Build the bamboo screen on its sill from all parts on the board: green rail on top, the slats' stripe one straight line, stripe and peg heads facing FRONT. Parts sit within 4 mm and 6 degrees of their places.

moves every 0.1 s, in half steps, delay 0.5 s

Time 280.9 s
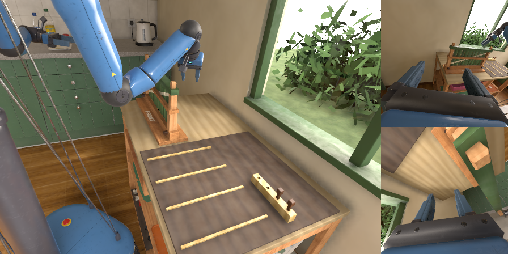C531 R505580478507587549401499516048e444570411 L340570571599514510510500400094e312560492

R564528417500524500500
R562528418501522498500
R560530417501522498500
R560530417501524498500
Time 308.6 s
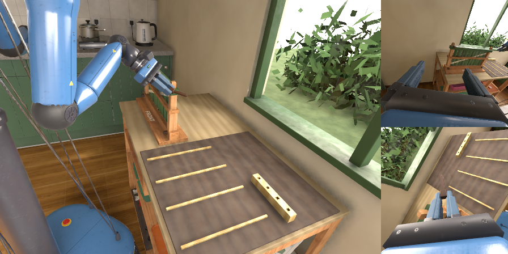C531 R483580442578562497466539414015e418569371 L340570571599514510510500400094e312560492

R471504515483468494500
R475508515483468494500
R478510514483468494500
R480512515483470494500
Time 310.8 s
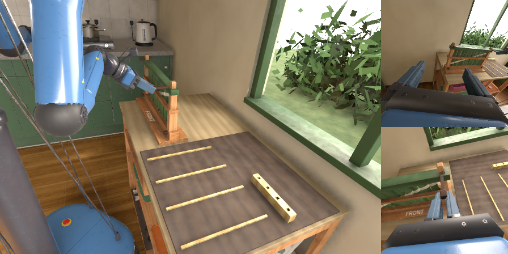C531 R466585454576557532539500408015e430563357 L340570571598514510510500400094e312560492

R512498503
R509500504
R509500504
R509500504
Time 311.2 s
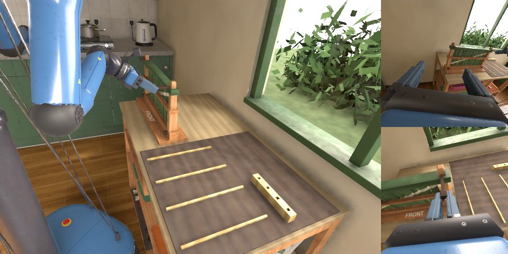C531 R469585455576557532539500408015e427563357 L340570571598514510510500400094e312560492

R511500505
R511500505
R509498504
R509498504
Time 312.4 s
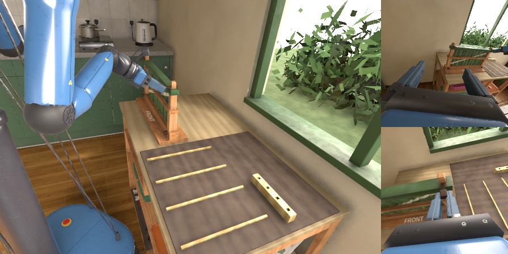C531 R476585458576557532539500408015e420565361 L340570571598514510510500400094e312560492

hold
R500500500500500500513
hold
hold
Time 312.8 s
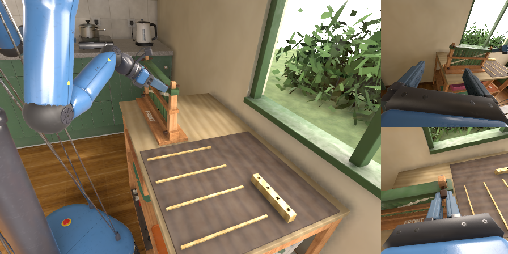C531 R478585459576557532539500408015e419566363 L340570571598514510510500400094e312560492

hold
hold
hold
R495496498
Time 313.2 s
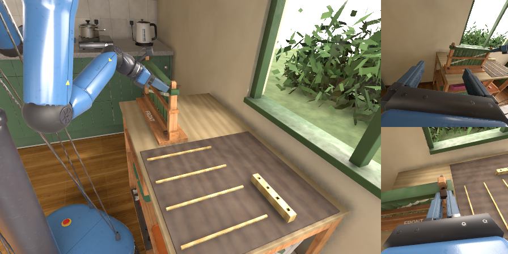C531 R479585459576557532539500408015e418566363 L340570571598514510510500400094e312560492

R489494495
R479492493
R470490489500500500540
R457488483500498500540
R446492478499498502540
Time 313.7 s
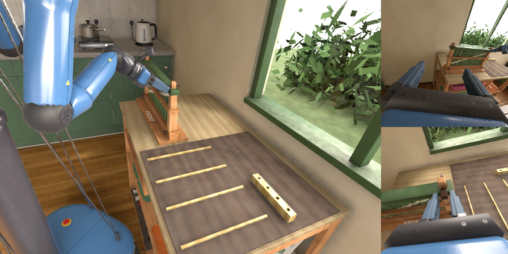C531 R479585460576557532539500408028e418566364 L340570571598514510510500400094e312560492

R445496477500500500540
R451498478500502500540
R466498482500502500538
R481498489
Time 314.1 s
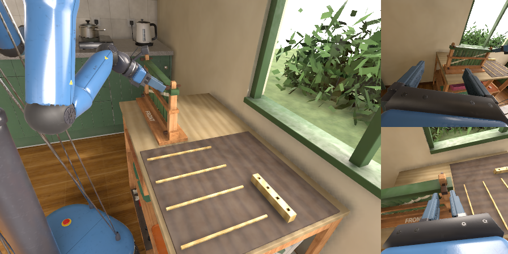C531 R474583458576557532539500408028e422565361 L340570571599514510510500400094e312560492

R491500496500500500500
hold
hold
hold
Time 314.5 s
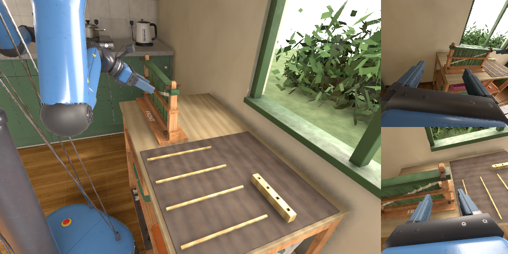C531 R462582453575557533540500408070e435563357 L340570571599514510510500400094e312560492

hold
hold
hold
hold
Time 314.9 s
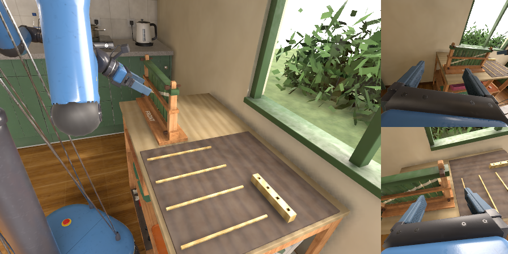C531 R460582451576557533539500408094e438562357 L340570571598514510510500400094e312560492

hold
hold
hold
hold
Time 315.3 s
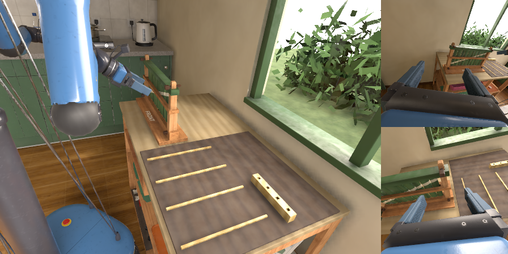C531 R460582451576557533539500408094e438562357 L340570571598514510510500400094e312560492

hold
hold
hold
hold
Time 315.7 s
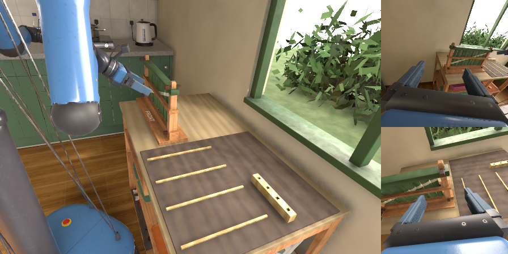C531 R460582451576557533539500408094e438562357 L340570571598514510510500400094e312560492

done
